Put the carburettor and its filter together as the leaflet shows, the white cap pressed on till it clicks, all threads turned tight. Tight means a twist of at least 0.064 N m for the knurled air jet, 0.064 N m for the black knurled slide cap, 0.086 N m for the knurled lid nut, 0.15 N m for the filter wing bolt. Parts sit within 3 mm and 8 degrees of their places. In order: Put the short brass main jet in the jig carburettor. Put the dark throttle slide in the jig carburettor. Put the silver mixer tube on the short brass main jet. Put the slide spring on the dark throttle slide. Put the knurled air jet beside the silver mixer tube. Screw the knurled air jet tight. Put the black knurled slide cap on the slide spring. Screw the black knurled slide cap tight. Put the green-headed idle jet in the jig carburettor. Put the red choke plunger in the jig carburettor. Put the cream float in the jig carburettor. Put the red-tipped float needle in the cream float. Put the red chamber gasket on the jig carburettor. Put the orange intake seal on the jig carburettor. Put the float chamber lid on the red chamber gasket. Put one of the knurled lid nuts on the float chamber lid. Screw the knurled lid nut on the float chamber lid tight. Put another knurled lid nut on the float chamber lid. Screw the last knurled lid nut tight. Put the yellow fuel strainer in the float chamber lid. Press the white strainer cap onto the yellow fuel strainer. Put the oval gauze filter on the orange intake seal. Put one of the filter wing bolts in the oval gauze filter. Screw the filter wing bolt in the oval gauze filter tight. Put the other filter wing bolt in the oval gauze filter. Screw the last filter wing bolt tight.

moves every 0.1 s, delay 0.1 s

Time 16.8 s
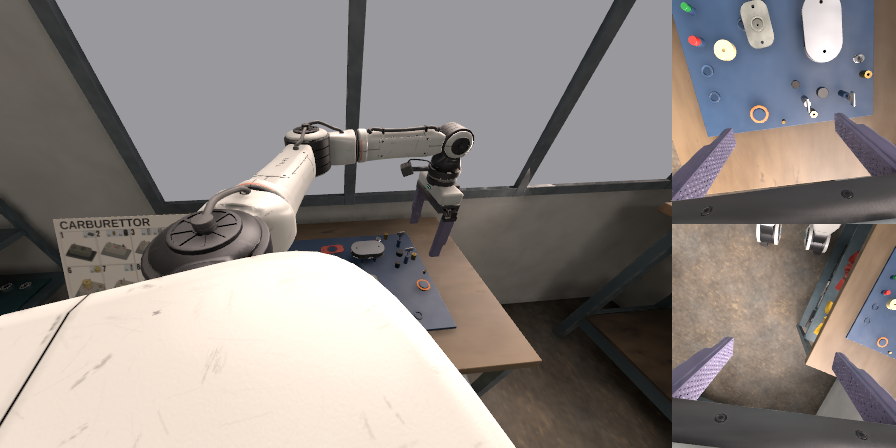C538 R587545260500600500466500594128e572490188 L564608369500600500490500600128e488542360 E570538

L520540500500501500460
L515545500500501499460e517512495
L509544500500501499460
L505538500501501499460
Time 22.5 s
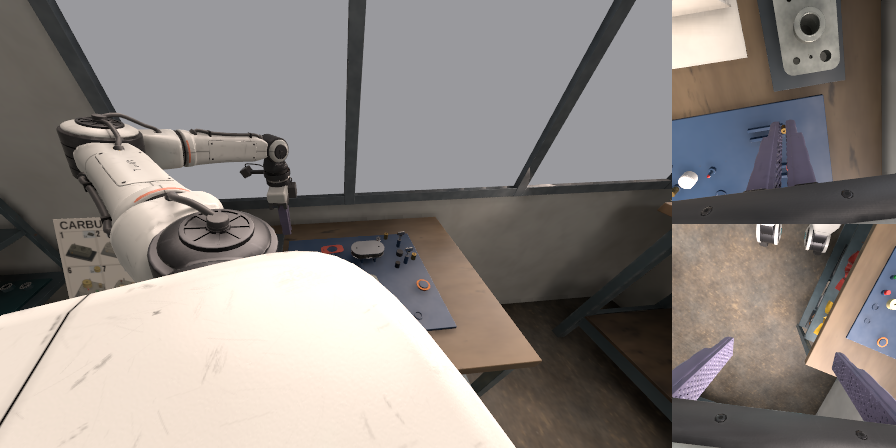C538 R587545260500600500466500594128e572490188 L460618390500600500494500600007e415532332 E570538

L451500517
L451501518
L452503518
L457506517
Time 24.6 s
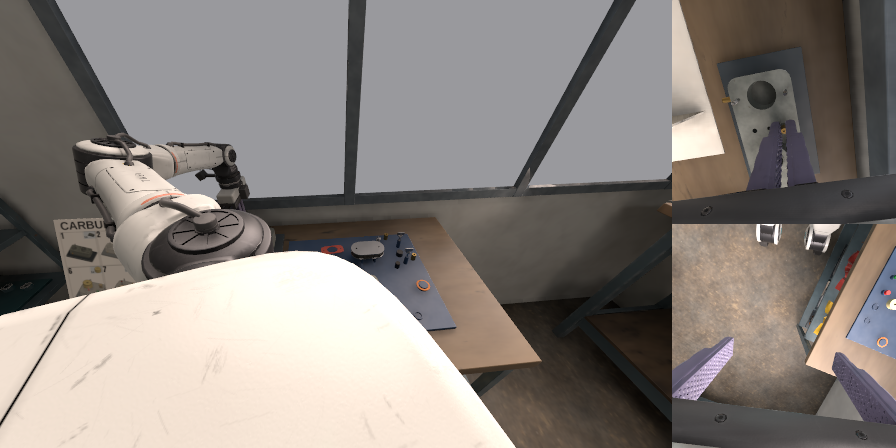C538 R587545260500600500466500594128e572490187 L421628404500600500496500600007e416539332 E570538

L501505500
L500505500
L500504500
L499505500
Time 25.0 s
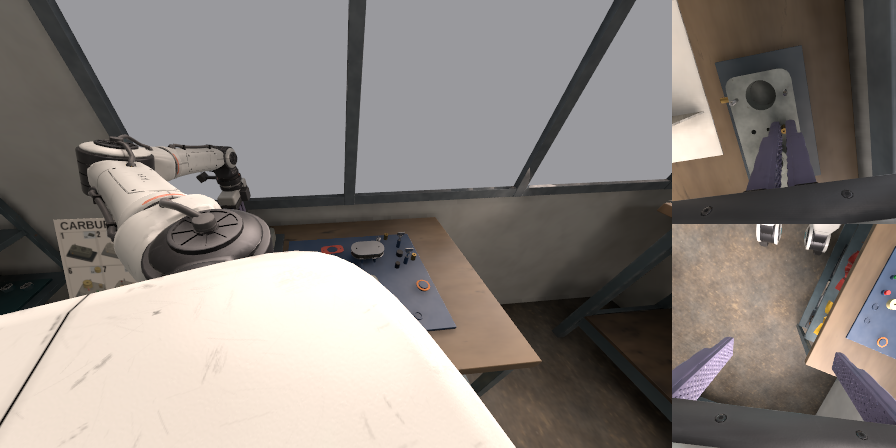C538 R587545260500600500466500594128e572490188 L422630405500600500496500600007e416540333 E570538

L499506500
hold
hold
L499501500
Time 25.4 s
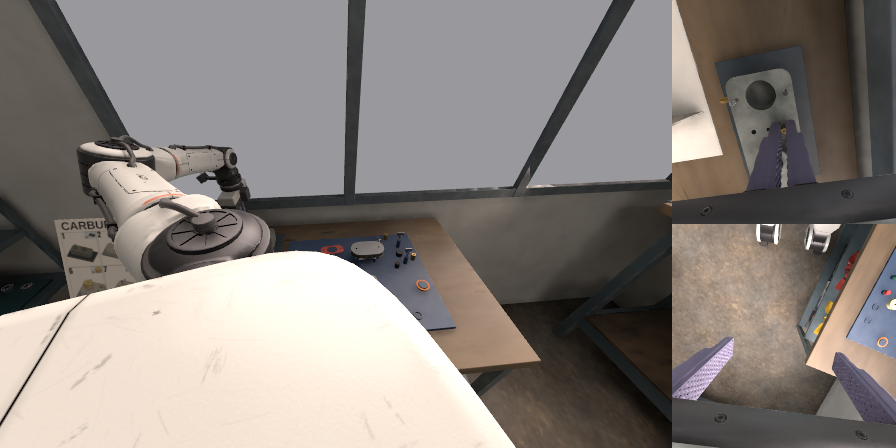C538 R587545260500600500466500594128e571490188 L421630405500600501496499600007e416540333 E570538

L499497500
L500495500
L500494499
hold
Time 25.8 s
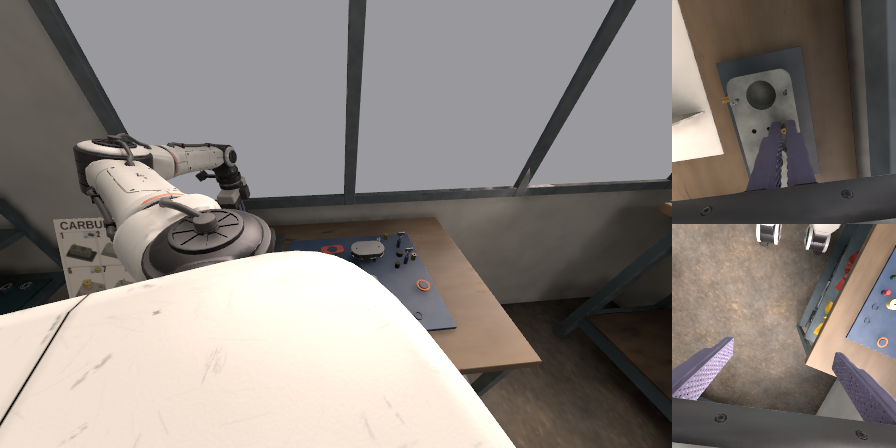C538 R587545260500600500466500594128e572490188 L422628404500600500496500600007e416539333 E570538

hold
hold
L500503500
L500505500
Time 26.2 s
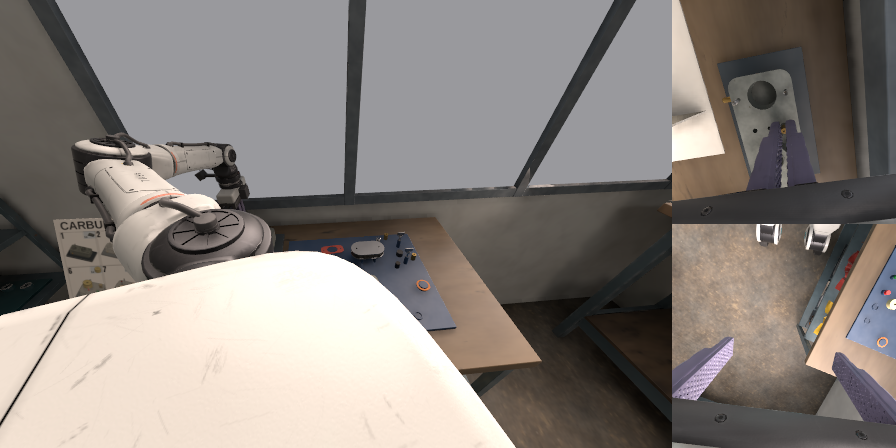C538 R587545260500600500466500594128e572490187 L421628404500600500496500600007e415539332 E570538

L500505500
L500504500
L500504500
L500504500
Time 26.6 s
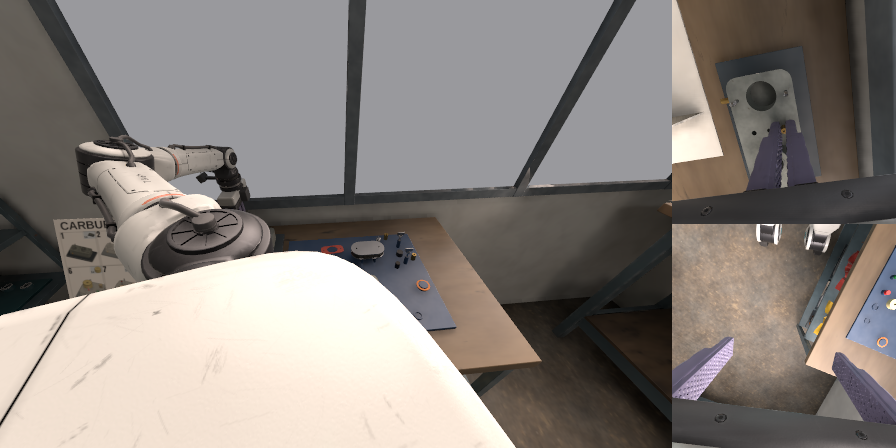C538 R587545260500600500466500594128e572490187 L421630404500600500496500600007e416540333 E570538

hold
L500501500
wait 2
L500500500500500500507
hold
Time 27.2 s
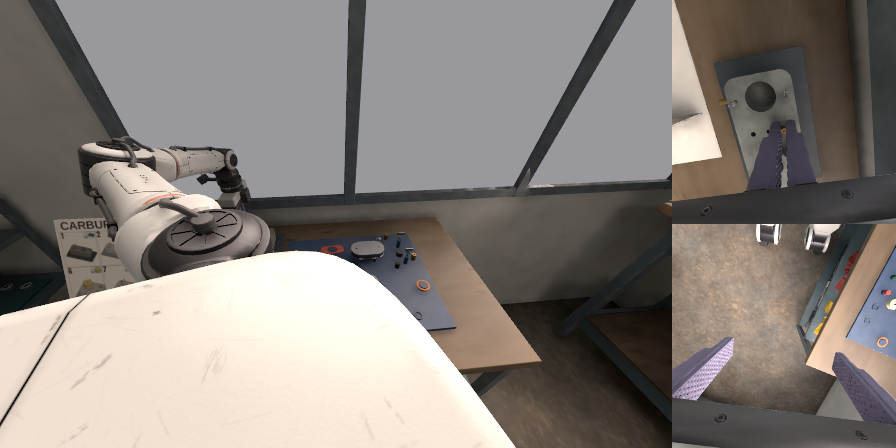C538 R587545260500600500466500594128e572490187 L421631404500600500496500600007e416540333 E570538

hold
hold
hold
hold
L500493500
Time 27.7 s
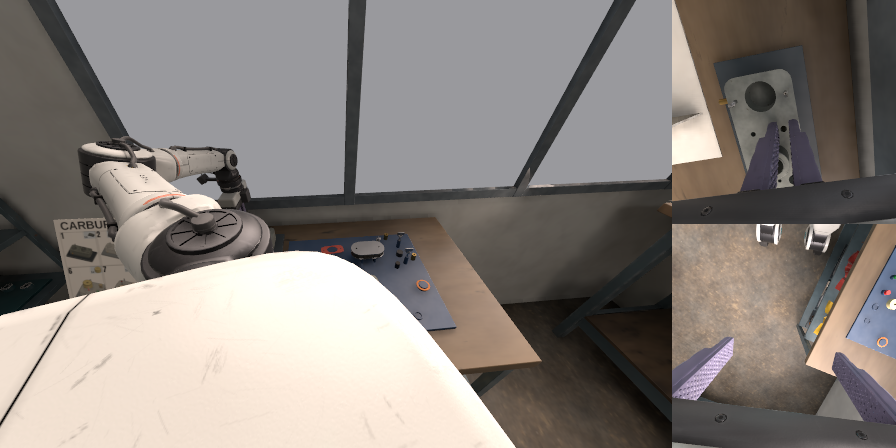C538 R587545260500600500466500594128e572490187 L421631404500600500496500600014e416540333 E570538

L502485500500500500512
L509475498
L519467496
L530466493
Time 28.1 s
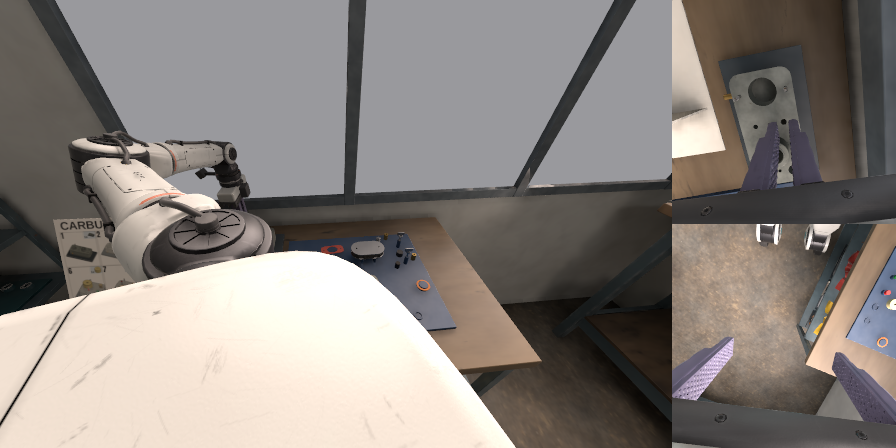C538 R587545260500600500466500594128e572490187 L423625404500600500496500600014e415538332 E570538

L539470491
L546476490
L549481490
L550486490e506499507
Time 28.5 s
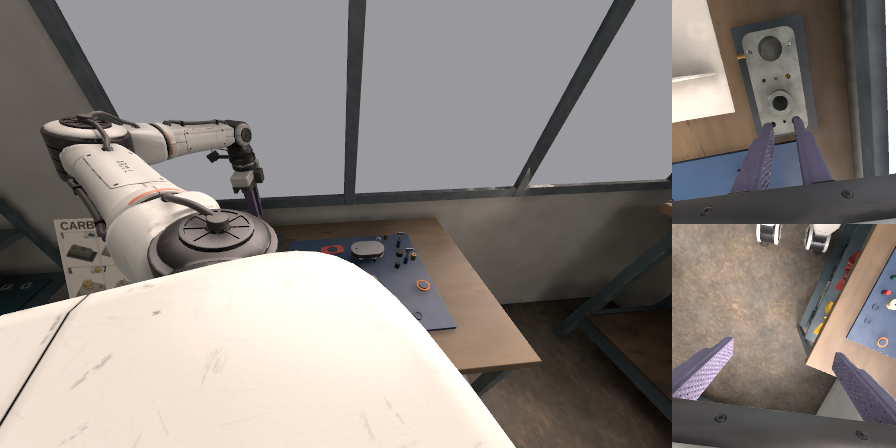C538 R587545260500600500466500594128e572490188 L440611400500600501496499600026e414531330 E570538

L551489489
L552491489
L552493489
L552496489
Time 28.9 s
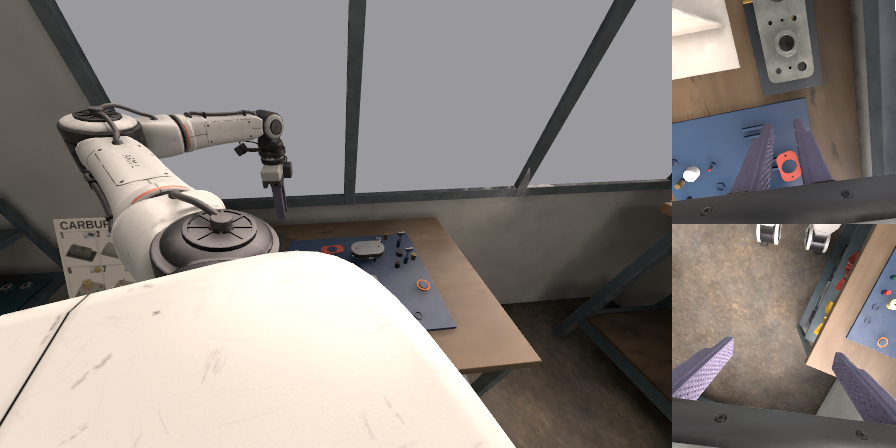C538 R587545260500600500466500594128e572490188 L462605395500600500496499600026e418530335 E570538

L552498489
L552499489
L552501489
L552503489
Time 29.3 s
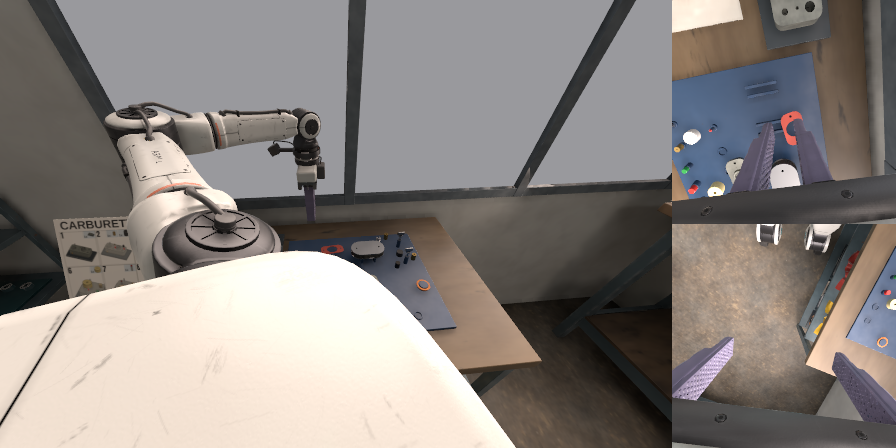C538 R587545260500600500466500594128e572490188 L486604390500600500496500600026e427531343 E570538

L552504489
L552506489
L551508489
L551511489
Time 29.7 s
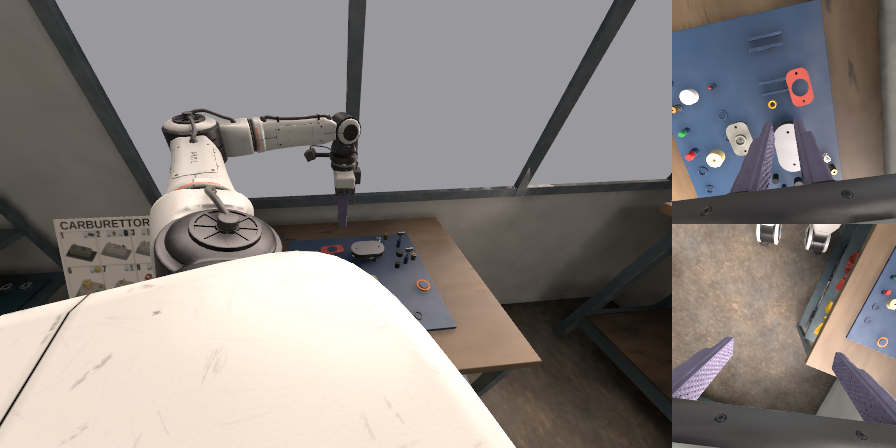C538 R587545260500600500466500594128e572490188 L509606385500600500496500600026e441536353 E570538

L551513490
L549516490
L548519490
L545525491e539513505
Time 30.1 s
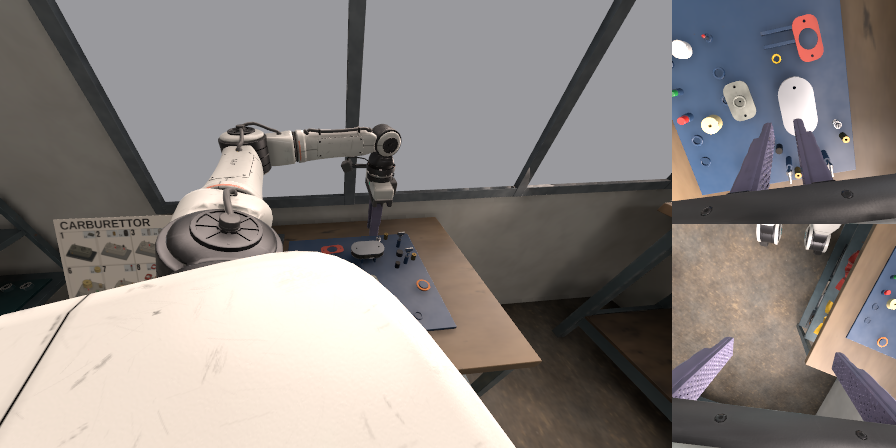C538 R587545260500600500466500594128e571490187 L531612380499600500496500600026e460543359 E570538

L541530491e537512502
L532534493e530512500
L522536496
L511528499
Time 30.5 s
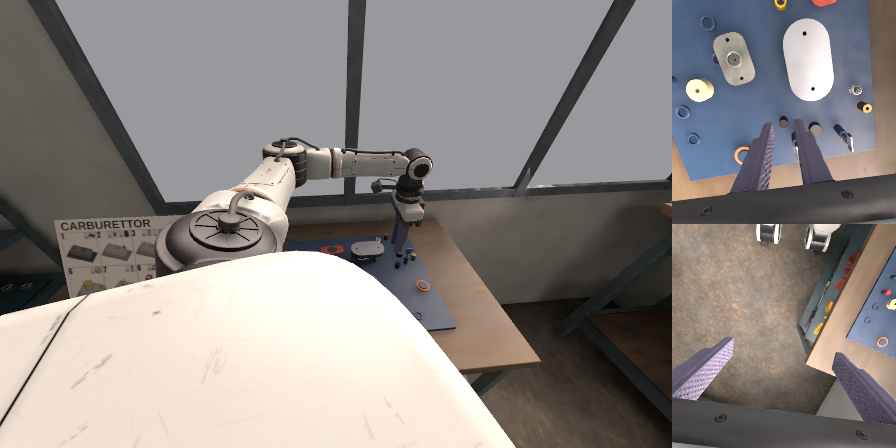C538 R587545260500600500466500594128e572490187 L549625376499600500496500600026e477550360 E570538

L503518500
L500508500
hold
hold
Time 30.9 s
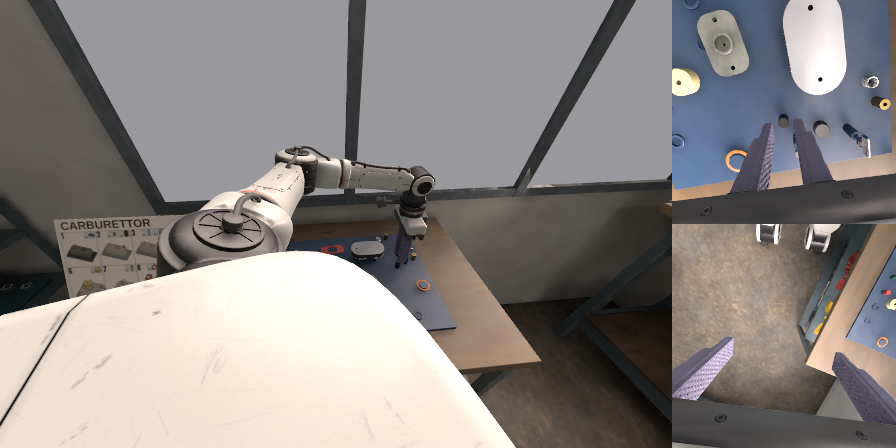C538 R587545260500600500466500594128e572490187 L552634375500600500496500600026e480553359 E570538

hold
L500505500
L500511500
L500514500
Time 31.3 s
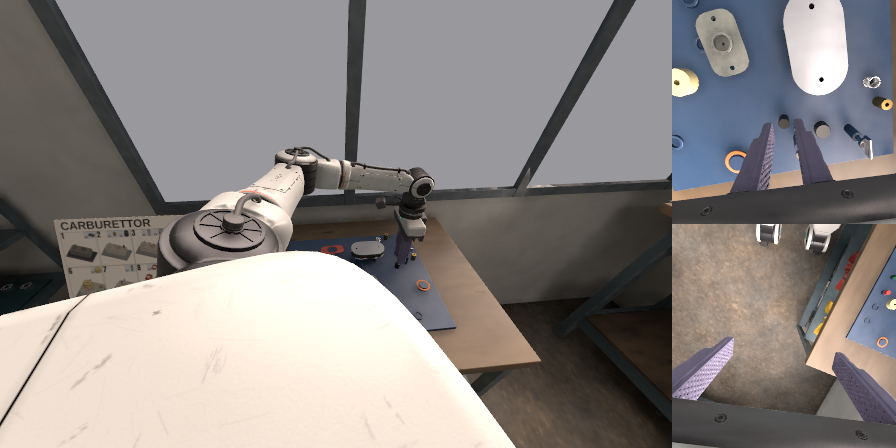C538 R587545260500600500466500594128e572490187 L552636375500600500496500600026e480553359 E570538

L500515500
L500512500
L500508501
hold
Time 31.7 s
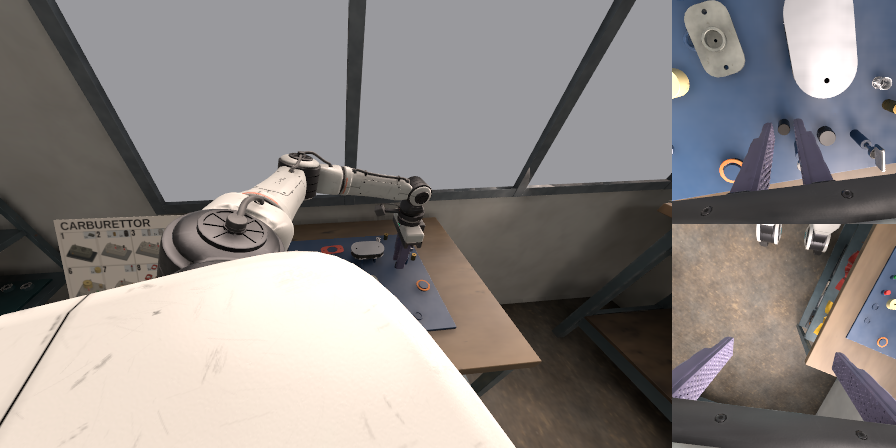C538 R587545260500600500466500594128e572490187 L552641375500600500496500600026e481555359 E570538

hold
L500500500500500500497
hold
hold
hold
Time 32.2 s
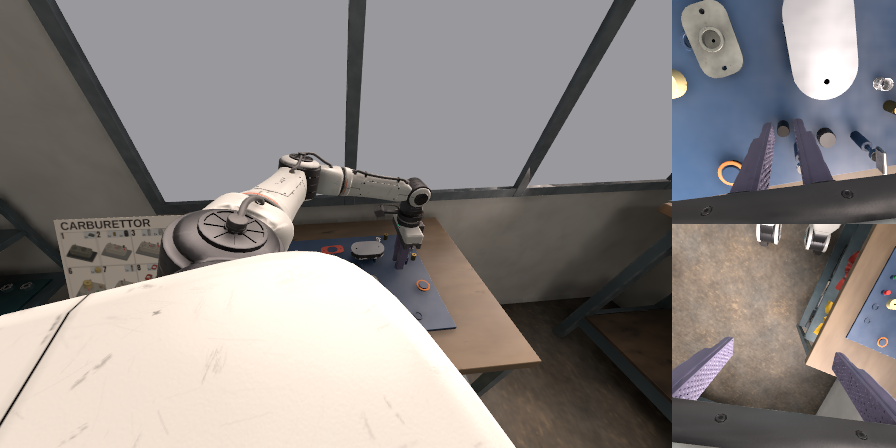C538 R587545260500600500466500594128e572490187 L552642376500600500496500600023e481555359 E570538

L500500499500500500497
hold
L500500500500500500497
hold
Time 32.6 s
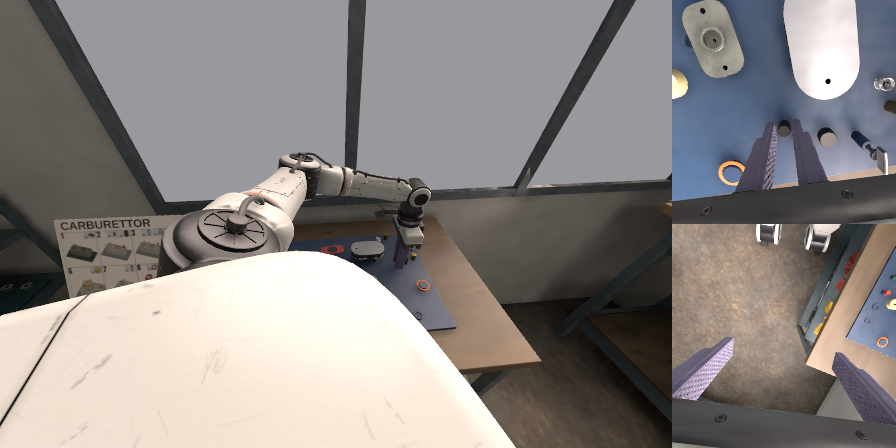C538 R587545260500600500466500594128e572490187 L552642375500600500496500600017e481555359 E570538

L500500500500500500497
hold
L500500500500500500497
hold
hold
L500500500500500500497
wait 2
L499494500
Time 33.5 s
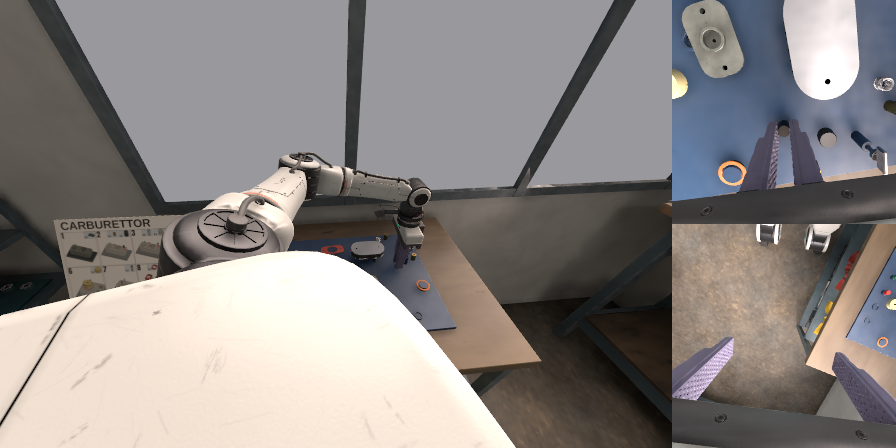C538 R587545260500600500466500594128e572490187 L552642375500600500496500600015e481555359 E570538

L496487500
L485480498
L473475497
L462476497500499500500
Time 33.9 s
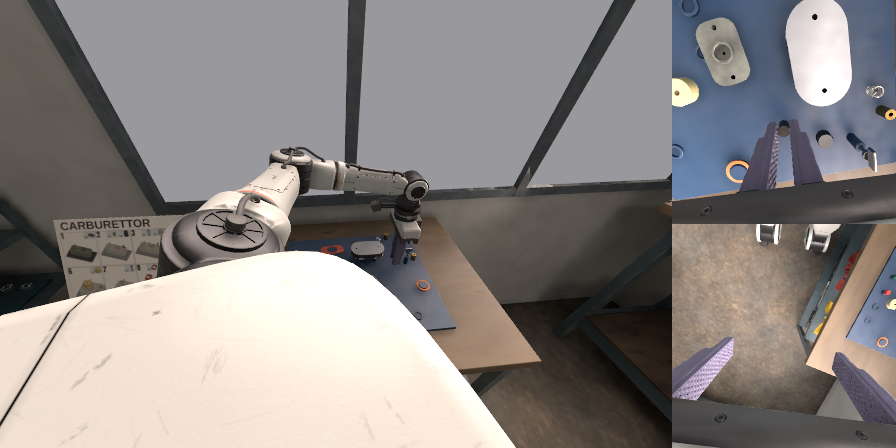C538 R587545260500600500466500594128e571490187 L547635375500600500496500600015e477553359 E570538

L454479497
L451483498
L450485499
L450487502
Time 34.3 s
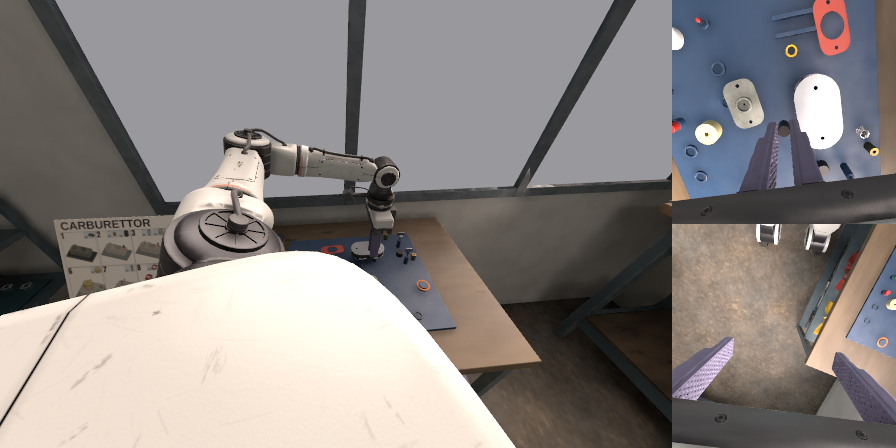C538 R587545260500600500466500594128e572490187 L527626374500600501495499600015e458544358 E570538

L449488504e460480484
L449490505e460481480
L450491507e465482479
L450492510e468485478
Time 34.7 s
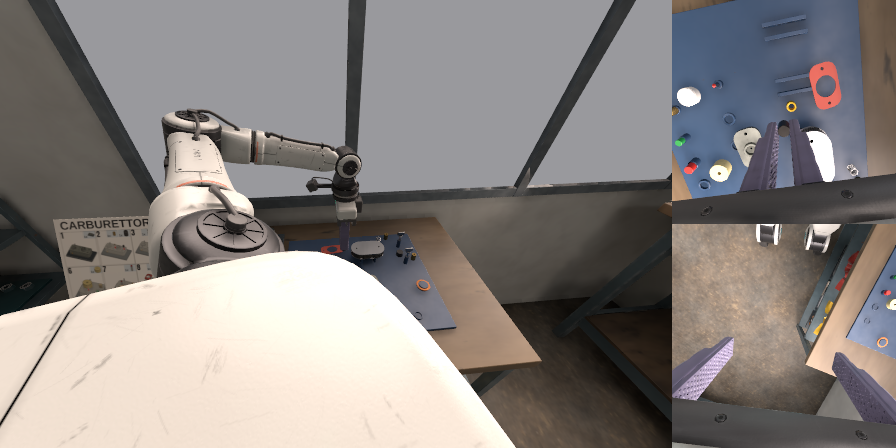C538 R587545260500600500466500594128e572490187 L504621376500600501495499600015e439534351 E570538

L450493513e472486478
L450494515e477486479
L450494517500499501500e480489480
L452495519e484493483
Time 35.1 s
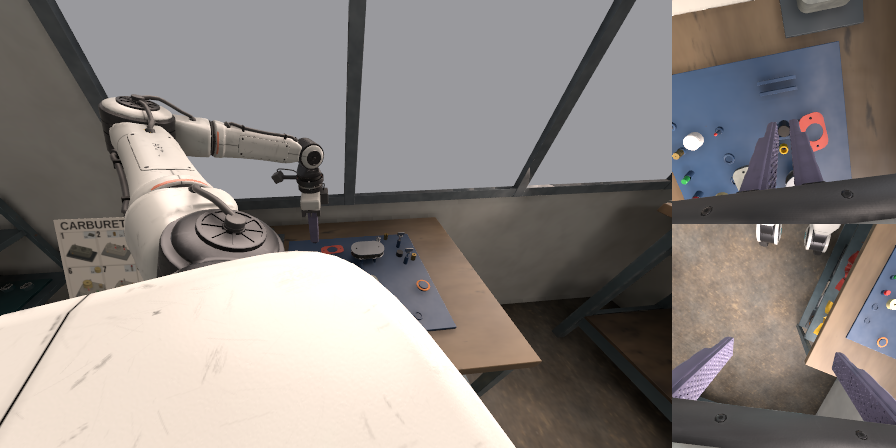C538 R587545260500600500466500594128e572490187 L482618382500600500495500600015e426527341 E570538

L453497521e487497486
L453499524
L454501525
L456503526
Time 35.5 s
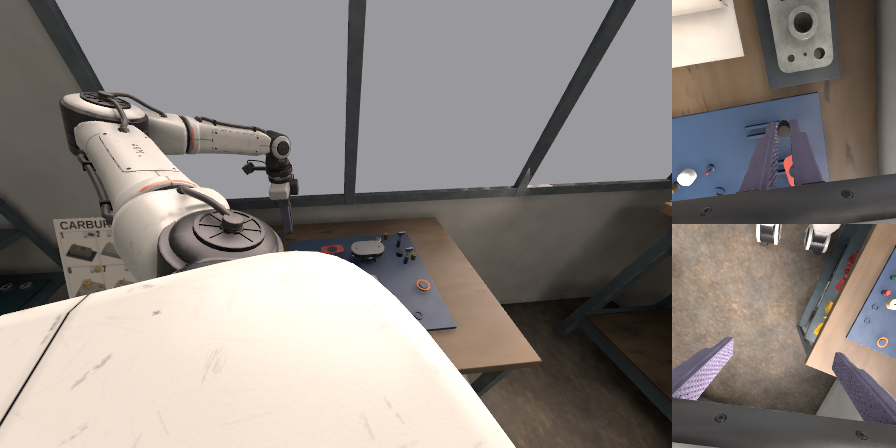C538 R587545260500600500466500594128e572490188 L461617392500600500494500600015e420525335 E570538

L458506528
L463512526
L471517522
L483517513
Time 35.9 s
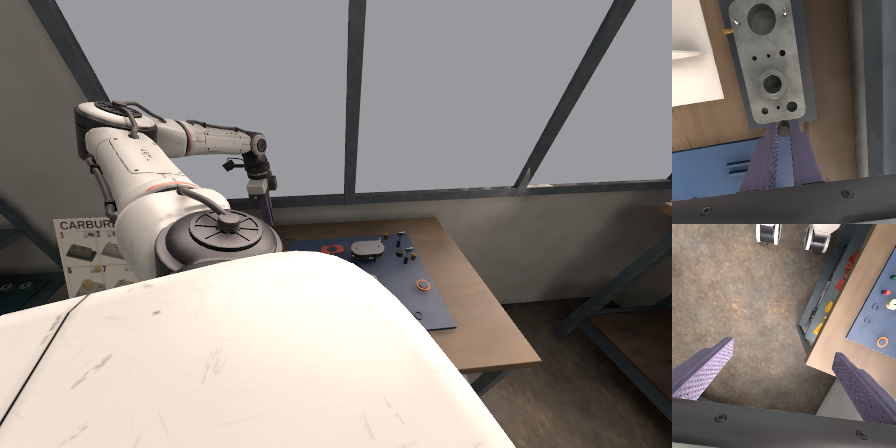C538 R587545260500600500466500594128e572490187 L443621404500600500494500600015e420528336 E570538

L495514505
L499507501
L501502500
L500501500500499500500
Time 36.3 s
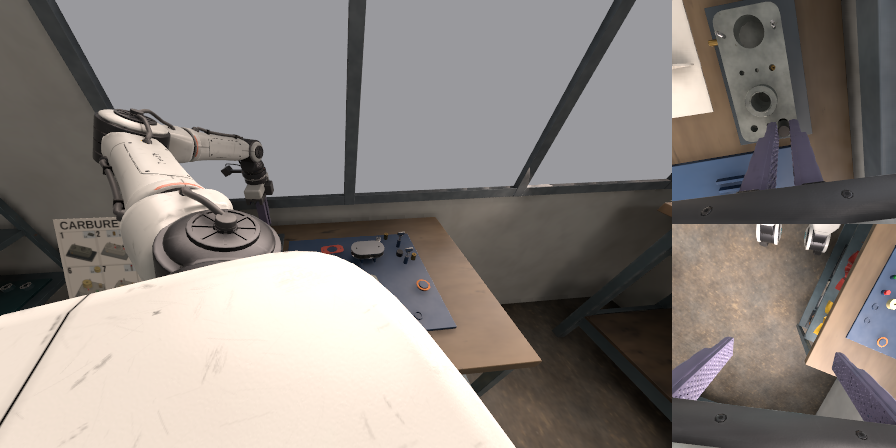C538 R587545260500600500466500594128e571490187 L441626406500600500494500600015e422531339 E570538

L500500500
hold
hold
L500502499
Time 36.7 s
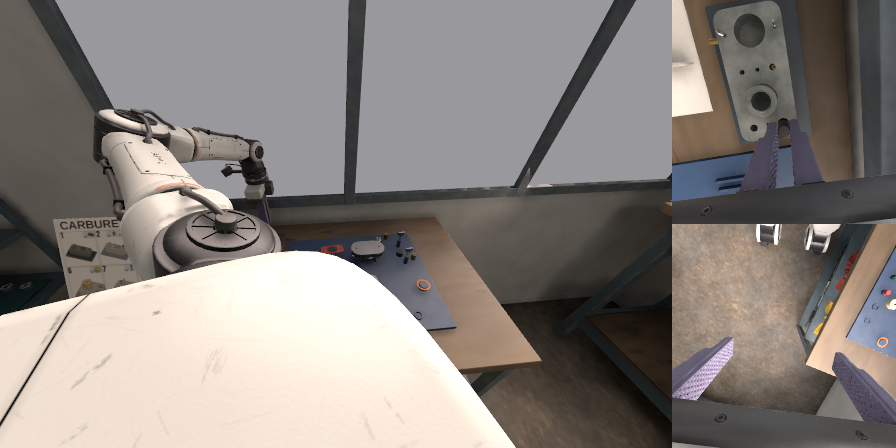C538 R587545260500600500466500594128e571490187 L441626406500600500493500600015e422531339 E570538

L500505499
L500506500
L500505500
L500506500
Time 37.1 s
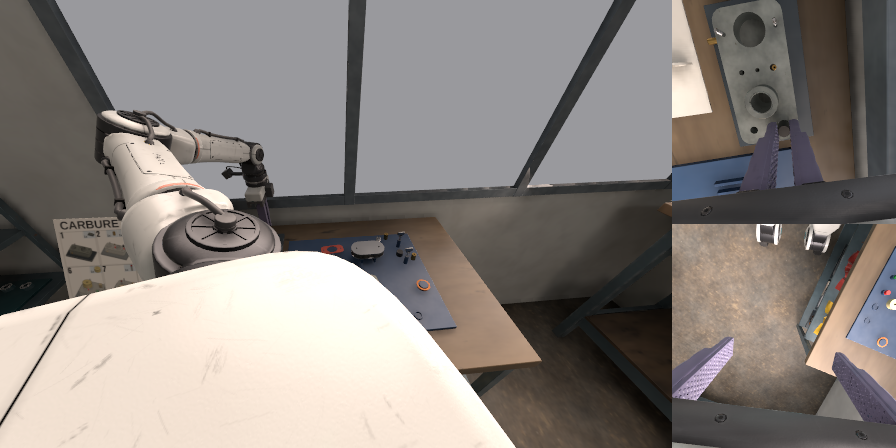C538 R587545260500600500466500594128e572490188 L441628406500600500494500600015e422532339 E570538

L500507500
L500506500
L500505500
hold
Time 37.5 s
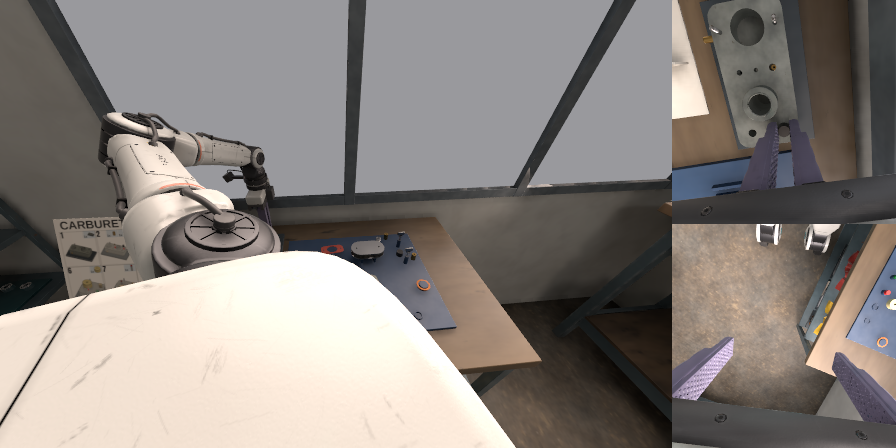C538 R587545260500600500466500594128e572490187 L441630406500600500493500600015e423532339 E570538

hold
hold
L500500500500500500506
hold
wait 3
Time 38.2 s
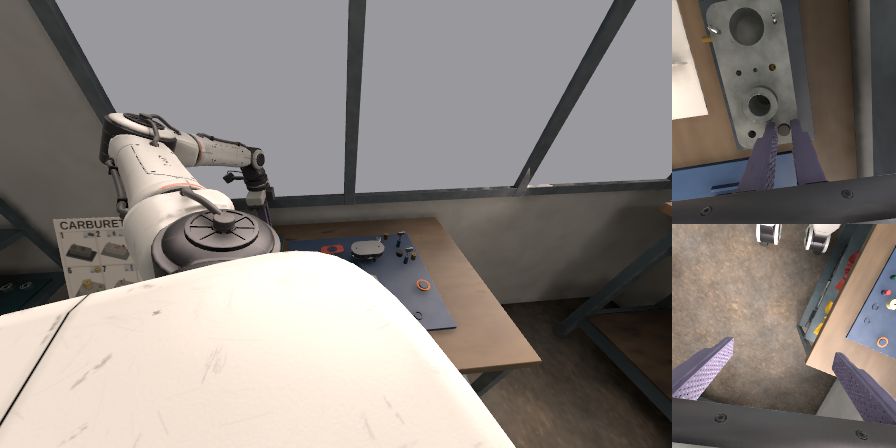C538 R587545260500600500466500594128e572490188 L441631406500600500493500600021e423533340 E570538

hold
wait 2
L500494500
L500486500
L500473500
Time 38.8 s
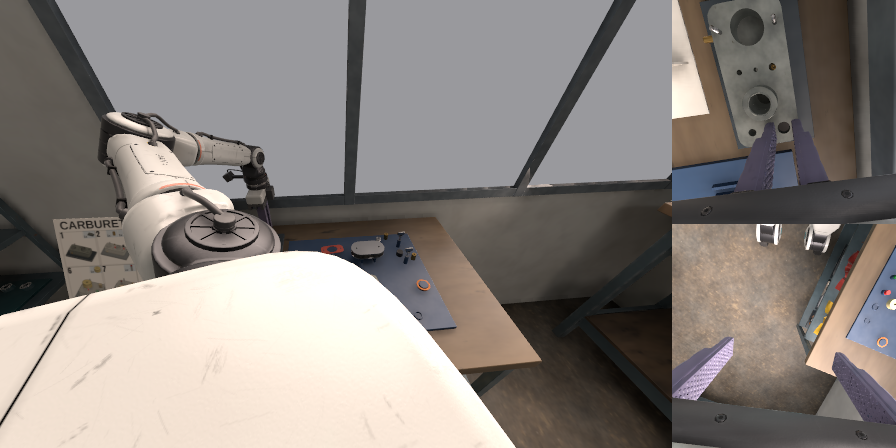C538 R587545260500600500466500594128e572490187 L441629406500600500494500600021e423532339 E570538

L500463500
L500459500
L499460500
L500470500
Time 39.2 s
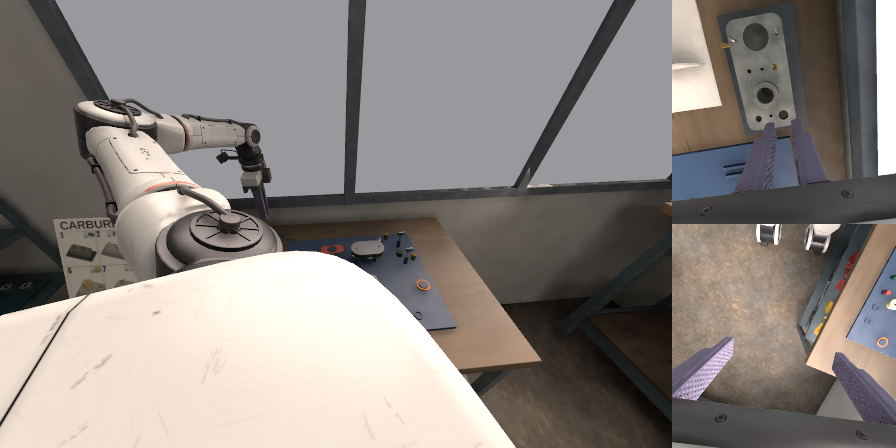C538 R587545260500600500466500594128e572490188 L441613406500600500493500600021e420528336 E570538

L500483500
L500493500
hold
hold
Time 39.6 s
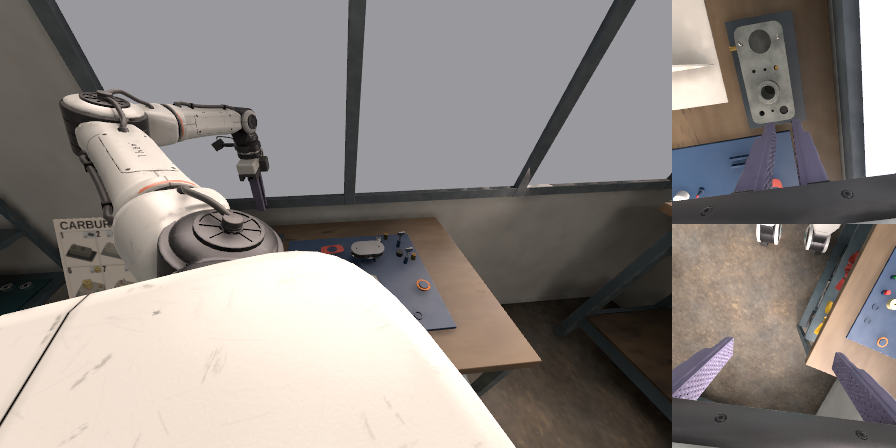C538 R587545260500600500466500594128e572490188 L441606406500600500493500600021e420525335 E570538

hold
B500500504
B500500516
B500500533
R499500501 L498500500 B500500548
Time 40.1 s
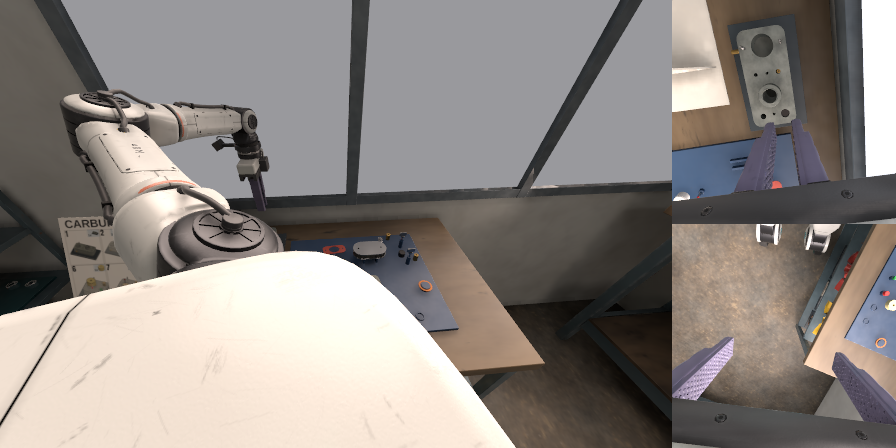C538 R587545260500600500466500594128e571490188 L441606406500600500493500600021e420525335 E570538

B500500558
R499500501 L499500500 B500500563
B500500564
B500500559
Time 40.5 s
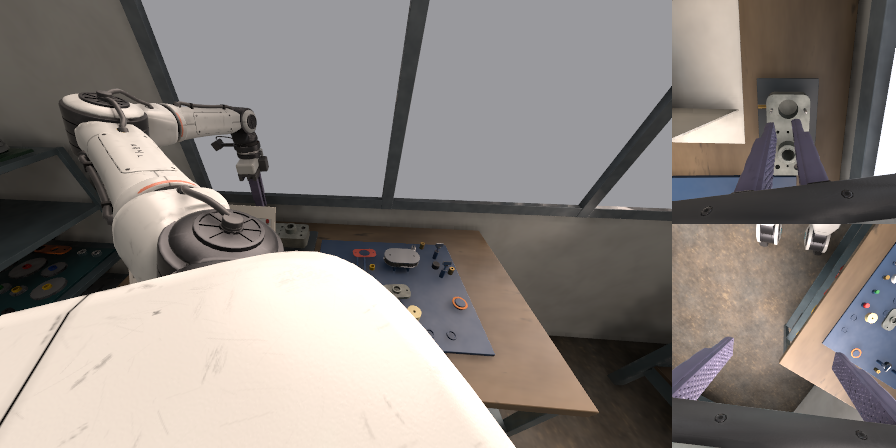C538 R587545260500600500466500594128e571490188 L440606406500600500493500600021e420525335 E570538

B500500549
B500500535
R501500499 B500500519
L501500500
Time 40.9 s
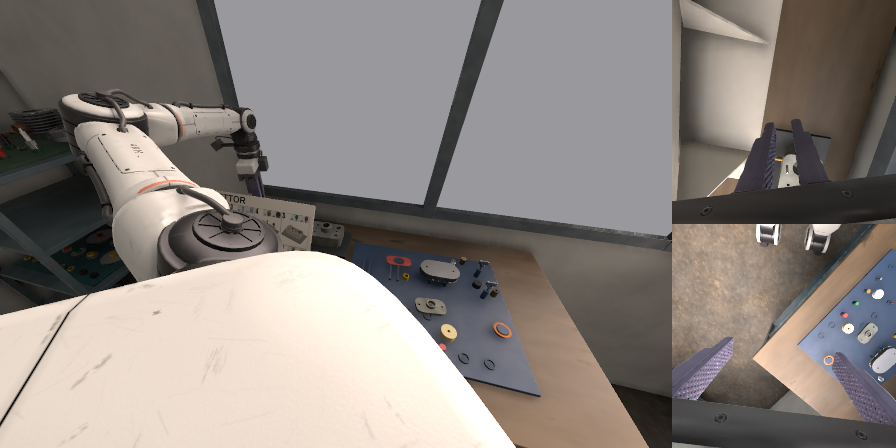C538 R587545260500600500466500594128e572490188 L440606406500600500493500600021e420525335 E570538

R501500499 L502500500
hold
hold
hold
